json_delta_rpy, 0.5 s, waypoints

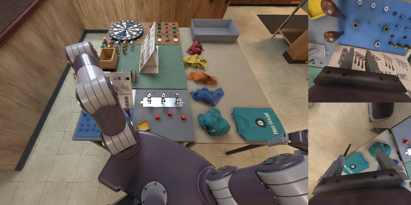R 323 -433 360, 0 0 -100, 0 100 0, 94. L 273 471 154, -4 -3 -100, -41 91 -1, 35. Base. Head 25 60. Camera 2 28 921, 45 21 -87, 42 -91 0

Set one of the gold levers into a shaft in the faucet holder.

{"right": {"position": {"x": -0.7, "y": 1.2, "z": 0.5}, "rotation": {"roll": -0.1, "pitch": -0.1, "yaw": 0.0}}, "left": {"position": {"x": -87.5, "y": 141.6, "z": -53.2}, "rotation": {"roll": 2.1, "pitch": -2.7, "yaw": -0.2}}, "base": {"forward": -0.1, "left": 0.0, "turn_left": 0.0}}
